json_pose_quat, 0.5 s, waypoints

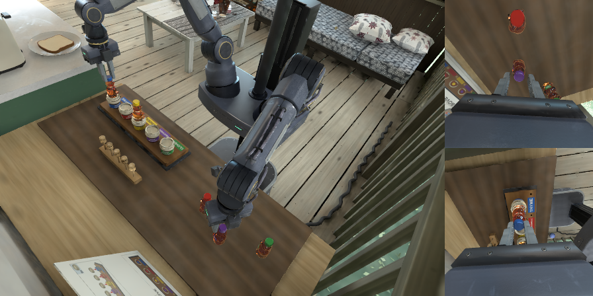R 495 -346 961, 0 11 -99, -100 3 0, 21. L 595 322 891, 0 0 -100, -87 49 0, 38. Base. Camera 888 457 1577, -55 -35 -75, -66 74 13
{"right": {"position": [0.495, -0.346, 0.961], "rotation": [0.038, -0.696, 0.716, 0.040], "gripper": 0.021}, "left": {"position": [0.595, 0.322, 0.891], "rotation": [0.001, -0.504, 0.864, 0.001], "gripper": 0.038}, "base": [0.000, 0.000, 0.000]}

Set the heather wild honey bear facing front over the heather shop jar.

{"right": {"position": [0.494, -0.346, 0.952], "gripper": 0.015}, "left": {"position": [0.595, 0.322, 0.880], "rotation": [0.001, -0.504, 0.864, 0.000]}}
